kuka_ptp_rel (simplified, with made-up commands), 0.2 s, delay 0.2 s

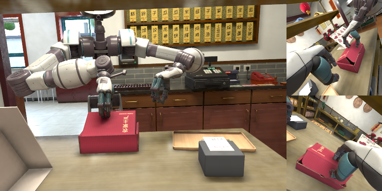R joints 83 29 -74 115 23 -98 84, 687 10 133, 14 -1 -99, 97 -19 14, 43, tips 22 32 152, 29 93 154, 5 97 153. L joints 73 67 -57 107 99 -39 -27, 705 250 181, 20 -27 -94, -57 75 -34, 30, tips 21 -33 153, 30 -83 155, 6 -83 154. Torso joints 499. Base. Camera 1620 2 386, -96 18 -19, 19 98 -4

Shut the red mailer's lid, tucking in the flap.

R: PTP_REL {A1 0.98, A2 0.03, A3 0.54, A4 0.73, A5 -0.74, A6 -0.80, A7 0.19}
R: GRIP(27.4)
R: SET_thumb({thumb_x -0.4, thumb_y 1.1, thumb_z 0.0})
L: PTP_REL {A1 -0.02, A2 0.09, A3 0.05, A4 0.12, A5 -0.03, A6 0.07, A7 0.02}
L: GRIP(30.4)
